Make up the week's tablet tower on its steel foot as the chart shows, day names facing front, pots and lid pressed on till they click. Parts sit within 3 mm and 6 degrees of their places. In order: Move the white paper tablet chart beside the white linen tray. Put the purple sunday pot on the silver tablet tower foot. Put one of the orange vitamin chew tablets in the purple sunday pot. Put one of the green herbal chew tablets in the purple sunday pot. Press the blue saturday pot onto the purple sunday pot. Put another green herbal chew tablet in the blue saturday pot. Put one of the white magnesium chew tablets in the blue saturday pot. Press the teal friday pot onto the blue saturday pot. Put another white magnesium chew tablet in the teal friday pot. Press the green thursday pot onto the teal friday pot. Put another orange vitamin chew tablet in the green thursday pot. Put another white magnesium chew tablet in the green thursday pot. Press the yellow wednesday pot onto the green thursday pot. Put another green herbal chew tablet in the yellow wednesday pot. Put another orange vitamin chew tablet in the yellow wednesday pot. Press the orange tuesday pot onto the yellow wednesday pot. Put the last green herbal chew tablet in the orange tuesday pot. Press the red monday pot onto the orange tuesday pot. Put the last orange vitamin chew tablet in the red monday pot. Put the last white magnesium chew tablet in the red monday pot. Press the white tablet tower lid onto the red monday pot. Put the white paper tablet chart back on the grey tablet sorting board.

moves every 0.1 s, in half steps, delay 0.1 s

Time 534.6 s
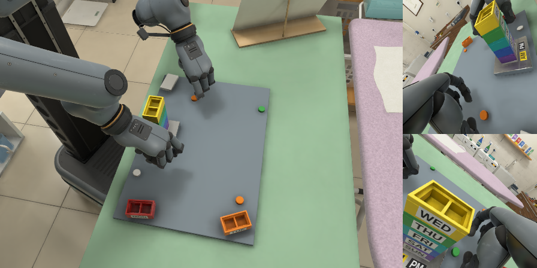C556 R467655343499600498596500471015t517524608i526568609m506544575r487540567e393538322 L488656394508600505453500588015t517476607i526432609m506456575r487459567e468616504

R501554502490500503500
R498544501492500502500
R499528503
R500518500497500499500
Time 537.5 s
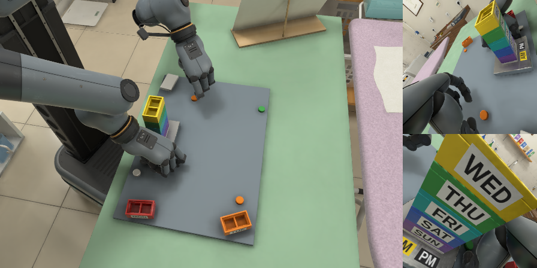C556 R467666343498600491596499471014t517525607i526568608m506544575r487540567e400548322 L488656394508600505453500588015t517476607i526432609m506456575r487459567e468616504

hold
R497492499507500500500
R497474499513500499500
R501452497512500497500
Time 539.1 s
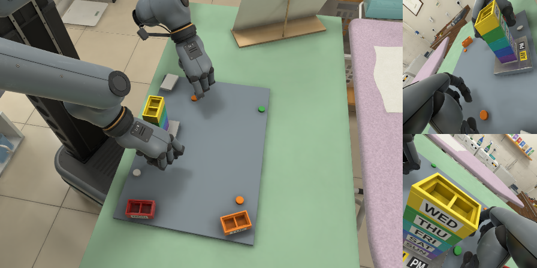C556 R467658343499600496596500471015t517524608i526568609m506544575r487540567e395540322 L488656394508600505453500588015t517476607i526432609m506456575r487459567e468616504

R499544503492500502500
R499528503
R500518500497500499500
R500514500
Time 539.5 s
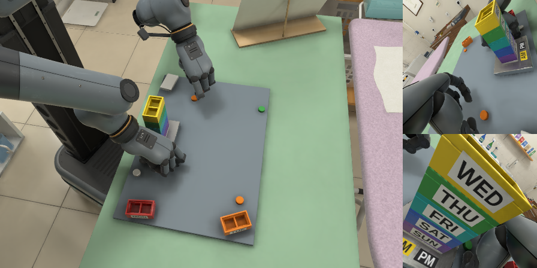C556 R467666343497600492596500471015t517524608i526568609m506544575r487540567e400547322 L488656394508600505453500588015t517476607i526432609m506456575r487459567e468616504

hold
hold
hold
R497492499506500499500
R497474499511500498500
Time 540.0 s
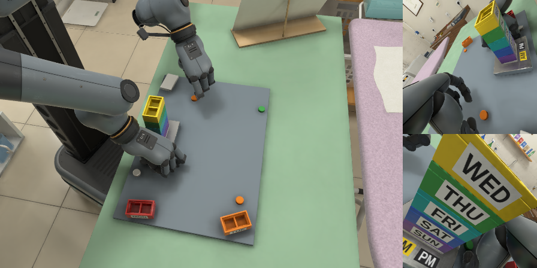C556 R467666342498600491596500471014t517525607i526568608m506544575r487540567e400548322 L488656394508600505453500588015t517476607i526432609m506456575r487459567e468616504

R499452498511500496500
R500438500510498497500
R498446501506498499500e482452506
R500462500
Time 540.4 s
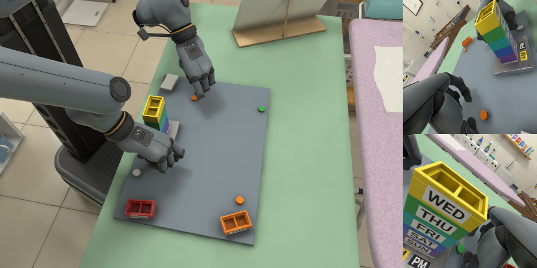C556 R467658342500600499596500471015t517524608i526568609m506544575r487540567e394541321 L488656394508600505453500588015t517476607i526432609m506456575r487459567e468616504

R500482500
hold
hold
hold
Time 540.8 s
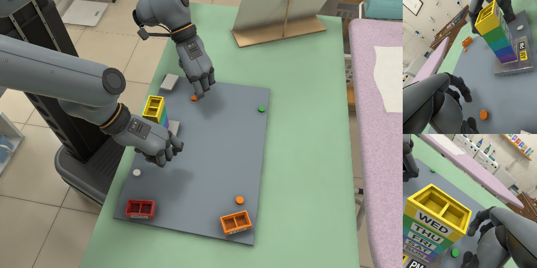C556 R467653343500600500596500472015t517524608i526568609m506544575r487540567e393537322 L489656394508600505453500588015t517476607i526432609m506456575r487459567e468616504

R500516500497500502500
R501534502492500502500
R501550502490500503500
R500554500490500503500
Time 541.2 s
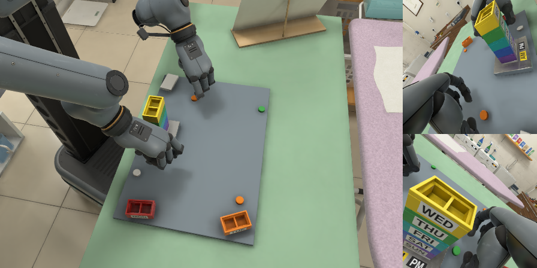C556 R467656343499600497596500472015t517524608i526568609m506544575r487540567e395539322 L488656394508600505453500588015t517476607i526432609m506456575r487459567e468616504

R500544500492502502500
R501528502493500500500
R500518500
R498514501
